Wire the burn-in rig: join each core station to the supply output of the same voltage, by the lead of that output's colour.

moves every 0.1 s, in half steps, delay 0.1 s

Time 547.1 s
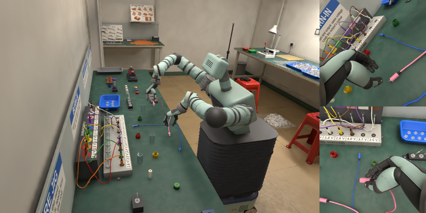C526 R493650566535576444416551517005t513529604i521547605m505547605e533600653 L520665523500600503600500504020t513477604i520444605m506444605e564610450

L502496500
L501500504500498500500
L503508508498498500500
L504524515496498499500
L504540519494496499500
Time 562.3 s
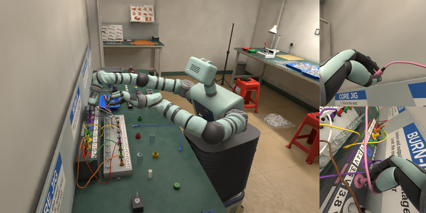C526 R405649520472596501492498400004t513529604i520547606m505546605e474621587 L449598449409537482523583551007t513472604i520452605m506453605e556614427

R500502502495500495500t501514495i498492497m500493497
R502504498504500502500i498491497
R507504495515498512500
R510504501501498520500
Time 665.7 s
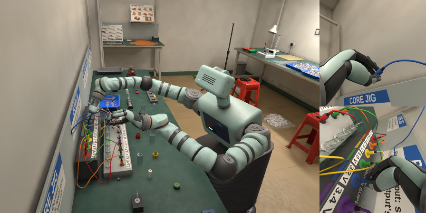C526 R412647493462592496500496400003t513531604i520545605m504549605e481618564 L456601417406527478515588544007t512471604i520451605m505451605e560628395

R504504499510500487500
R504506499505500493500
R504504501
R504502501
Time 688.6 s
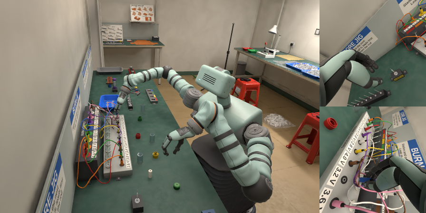C526 R438660542459591501485494401005t513529605i520548605m505547605e515614610 L514626405485599499591514539022t512478605i520444606m506444605e586634378

R502536500 L525512465503506474500
R504520501 L519506476502502482500
R504508499 L512502487499500490500
Rt500510497m500495498
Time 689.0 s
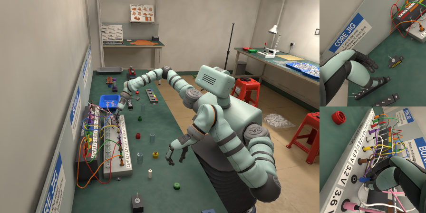C526 R438666542459591501485495401005t513529605i520548605m505547605e514614610 L519629400500600500593500536022t512478605i520444606m506444605e589631377

R502498500 L502498498
hold
hold
R506498499505500507500
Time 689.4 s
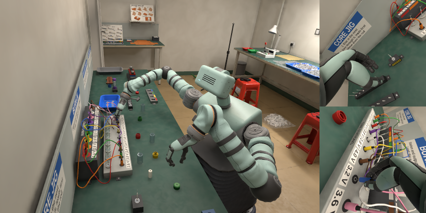C526 R438667542459591501485495401005t513530605i520548605m506548606e514614610 L519629399500600500593500536022t512478605i520444606m506444605e590631377

R510502497509500509500
R508504497507500507500
R504504499503500504500
R504504499
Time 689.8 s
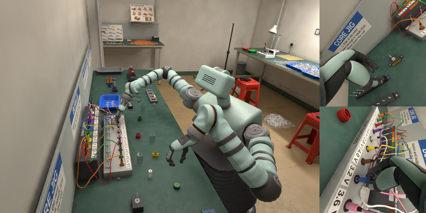C526 R439668542455589506485499401005t513530605i520548605m506548606e515614610 L519629399500600500593500536022t512478605i520444606m506444605e590631377

R504502501
R502500500
hold
Rt501511496i499496499m499494497
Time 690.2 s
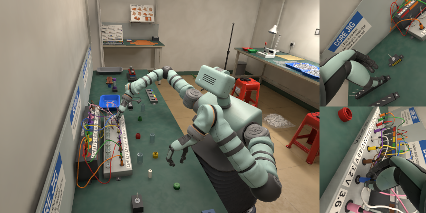C526 R440669542454589506485499401005t513530605i520548605m506548606e515614610 L519629399500600500593500536022t512478605i520444606m506444605e590631377

Rt501513496i499495499m499493497
Rt501514495i499494498m499492496
R500500502499500494500t501515494
R496502501500500488500i498493497
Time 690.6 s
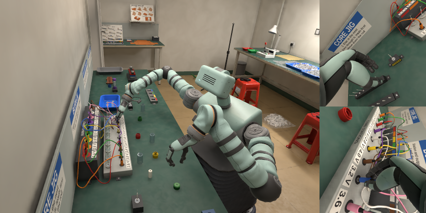C526 R439669542456590505485499401004t513531604i520548605m505547605e514614610 L519629399500600500593500536022t512478605i520444606m506444605e590631377

R499502496509500495500
R505504493519500508500
R510504499505500521500
R511504507487498525500
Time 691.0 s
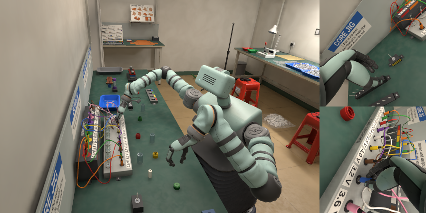C526 R440669541452587511485504401004t513531604i520548605m505547605e514614610 L519629399500600500593500536022t512478605i520444606m506444605e589631377

R504504513475498507500
R495502511475500487500
R487502504493500477500
R491502495513498475500
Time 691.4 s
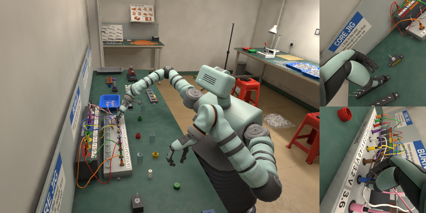C526 R439670543456590499485492401004t513531604i520548605m505547605e515614611 L519629399500600500593500536022t512478605i520444606m506444605e589631377

R497504490525500491500
R505506493525500509500
R506506501506500513500 L502496502
R503504506487500508500
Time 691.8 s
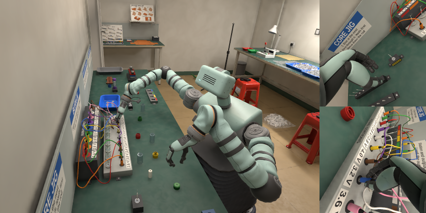C526 R439670541455589510485504401004t512531604i520547605m505547605e513614609 L519629399500600500593500536022t512478605i520444606m506444605e589631377

R501504508486500502500
hold
hold
hold
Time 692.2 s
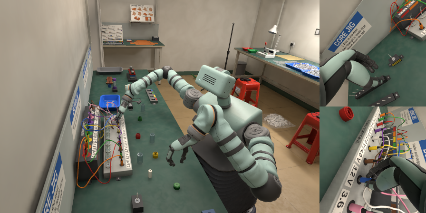C526 R440670542454589505485497401004t512531604i520547605m505547605e515614610 L519629399500600500593500536022t512478605i520444606m506444605e589631377

R498504504501500492500t502516494m500491496
R496504503502500486500
R498506498511500495500
R503506494519500508500
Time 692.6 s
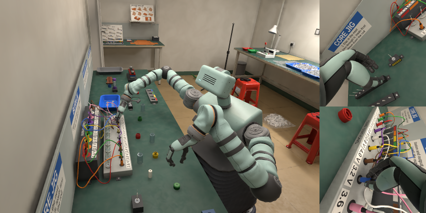C526 R439670542458590508485502401004t512531604i520547605m505547605e513614609 L519629399500600500593500536022t512478605i520444606m506444605e589631377

R508506499505500521500
R509508507487498525500
R504506513477498507500
R496504512475498487500
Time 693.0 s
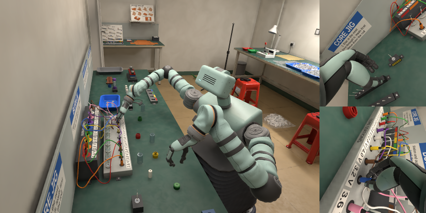C526 R440670542448585503486494401004t512531604i520548605m505547605e517614611 L519629399500600500593500536022t512478605i520444606m506444605e589631377

R489504505493500475500
R488504496513500473500
R497506492525500491500
R505506493525500511500
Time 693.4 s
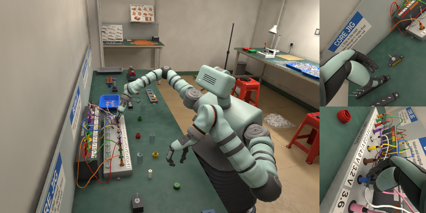C526 R439670542460591507486501401004t512531604i520548605m505547605e512614609 L519629399500600500593500536022t512478605i520444606m506444605e589631377

R508506499507500525500
R509506507487498527500e526508519
R505504511475498507500
R497502510475498489500
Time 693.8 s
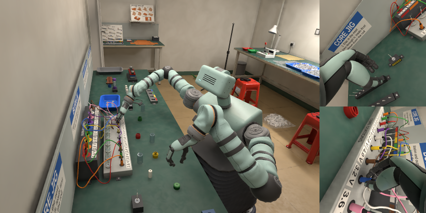C526 R440671542448585502486494401004t512531604i520548605m505548606e517615612 L519629399500600500593500536022t512478605i520444606m506444605e589631377

R496502503496500487500
R497502496515500492500
hold
R500502500504500499500
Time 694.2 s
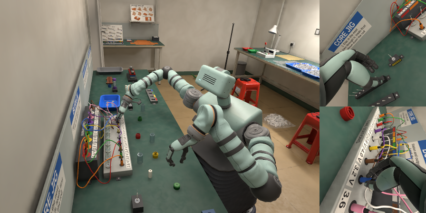C526 R439671542454589504486497401004t512531604i520548605m505548606e515614610 L519629399500600500593500536022t512478605i520444606m506444605e589631377

hold
hold
R498502502501500492500
R496502501502500486500t502517493i499492497m499490495
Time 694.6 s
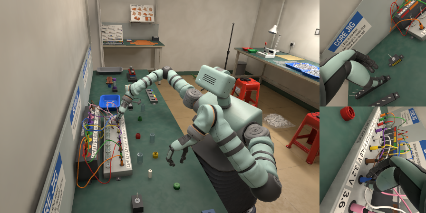C526 R439671542456590504486498401004t513531604i520548605m505548606e514614610 L519629399500600500593500536022t512478605i520444606m506444605e589631377

R498504498511500495500
R503506494519500508500
R506506499507500521500t502517494
R507506505487500525500
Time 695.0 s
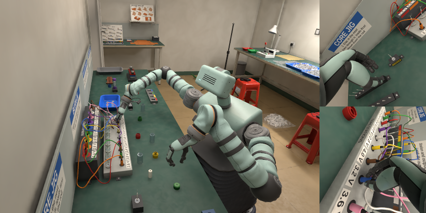C526 R440671542452587511486504401003t512531604i520547604m504547605e514614610 L519629399500600500593500536022t512478605i520444606m506444605e589631377

R505506511475500507500
R496504512475498487500
R491504505493500475500
R490504497511500475500
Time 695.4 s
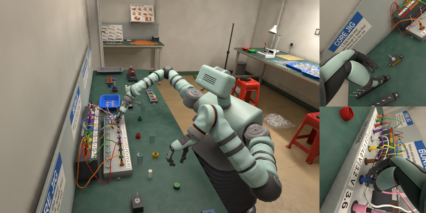C526 R440671543456590499485492401003t512532604i521547605m504548606e515614611 L519629399500600500593500536022t512478605i520444606m506444605e589631377

R497504496513500494500
R502506498508500513500
R504504501502500512500
R502500500
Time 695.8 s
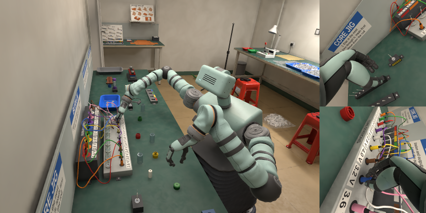C526 R440671542454589505485498401003t512532604i521547605m504547606e514614610 L519629399500600500593500536022t512478605i520444606m506444605e589631377

R500496500
R502492498
hold
R502494498500500502500
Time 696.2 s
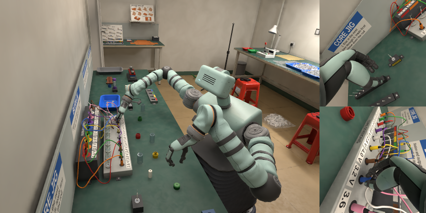C526 R440671542455589505485498401003t513532604i521547605m504547606e515614610 L518629400500600500593500536022t512478605i520444606m506444605e589631377

hold
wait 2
Rt501510496i498497499m501495497
Rt500498499i500505500m501504499
Rt500489500i501510500m501510499
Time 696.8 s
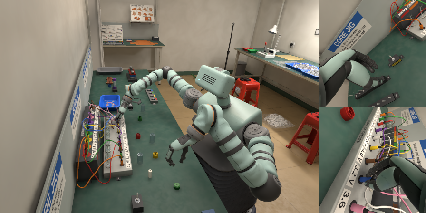C526 R440671542454589505485497401006t513531604i520549605m505549606e515614610 L518629400500600500593500536022t512478605i520444606m506444605e589631377

Rt500488500i500510500m500510499
R502496500t500490501m500510500
Rt500496500i499503500m500507500
Rt500499500i499500500
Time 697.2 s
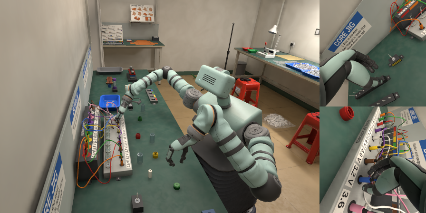C526 R439670542454589504485497401027t513519604i520559605m505560605e515614610 L518629399500600500593500536022t512478605i520444606m506444605e590631377

hold
Rm500501501
hold
R504494499m500500501
R506488499m501499500
R512474500m501499500
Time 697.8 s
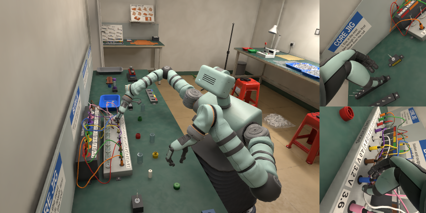C526 R440670542454589504485497401027t513519604i520558605m505561605e515614611 L518629399500600500593500536022t512478605i520444606m506444605e589631377

R520458499m500498500
R533440498
R540424501e524506515
R548408504
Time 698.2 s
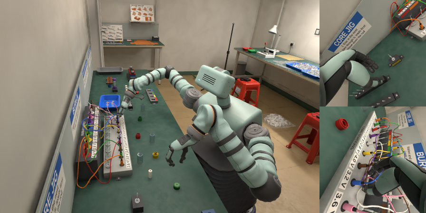C526 R446658542454588505485497401027t513519604i520558605m506559605e521614614 L518629399500600500593500536022t512478605i520444606m506444605e590631377

R556398507
R558398507
R554404505
R542428503
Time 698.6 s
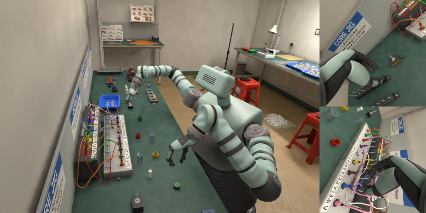C526 R458636543453588505485497401026t513519604i520558605m505559605e527615617 L519629399500600500593500536022t512478605i520444606m506444605e589631377

R526454503
R514474502
hold
R502496500
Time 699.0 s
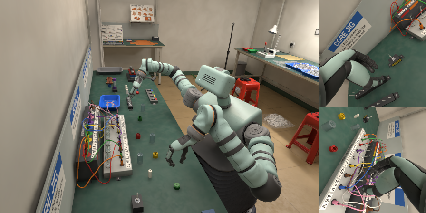C526 R461630544454589505485497401026t513519604i520558605m505559605e528615617 L518629399500600500593500536022t512478605i520444606m506444605e589631377

Re488504496
hold
hold
B500501501
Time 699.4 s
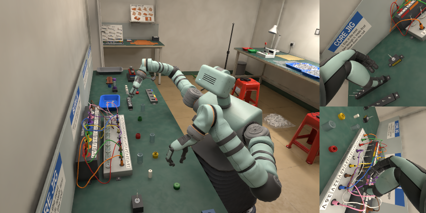C526 R461630544454589504485497401026t513519604i520558605m505559605e527615617 L518629399500600500593500536022t512478605i520444606m506444605e590631377

B503506510
B508514526
B513524543
B516532555
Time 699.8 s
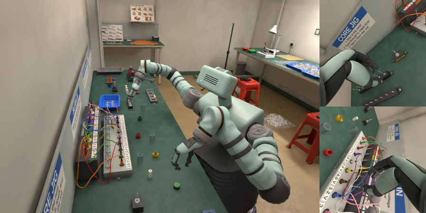C526 R459631527454589501493497400026t513519604i520558605m505559605e520615603 L528628387500600500590500543022t512478605i520444606m506444605e601631369

B517536561
B517535561
B515531555
B512524543
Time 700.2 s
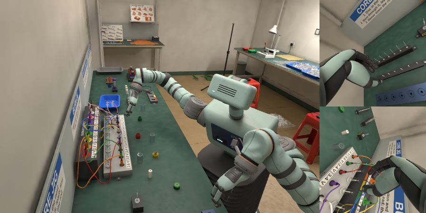C526 R463630480454589493511498401026t513519604i520558605m505559605e509615569 L556629355500600501581500559022t512478605i520444606m506444605e630631352

B508514525
hold
hold
hold
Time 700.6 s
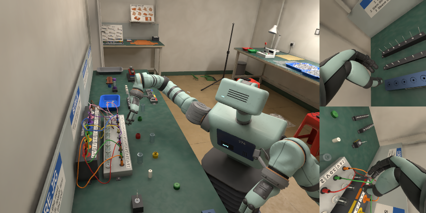C526 R465630470455589491515498401026t513519604i520558605m505559605e507616560 L563629349500600500578500562022t512478605i520444606m506444605e637631349

hold
hold
hold
hold
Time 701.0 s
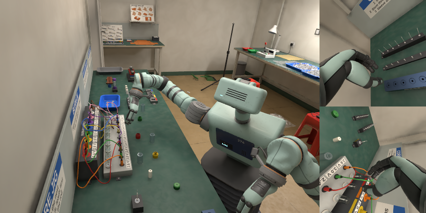C526 R465630470455589491515498401026t513519604i520558605m505559605e507615560 L563629349500600500578500562022t512478605i520444606m506444605e637631349

hold
hold
hold
R492490487500502500500 L502496500
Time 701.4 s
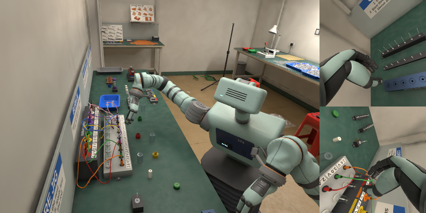C526 R465630470455589491515497401026t513519604i520558605m505559605e507615560 L563629349500600500578500562022t512478605i520444606m506444605e637631349

R475482473500504502500 L502492500
R456470452502506502500 L502488500
R438460434502508502500 L502484500
R427454422501510504500 L502484500
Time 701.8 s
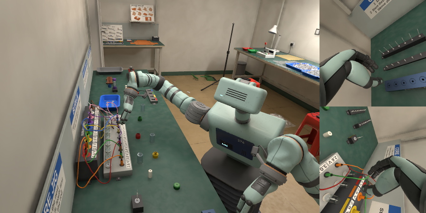C526 R455625460454589494511499401026t513519604i520558605m505559605e497611549 L562627349500600500578500562022t512478605i520444606m506444605e637629349

R424452418501510506500 L504482501
R428456420499510506500 L504480501
R433464427499510506500e462480400 L504480502
R444490447499508506500 L504482502
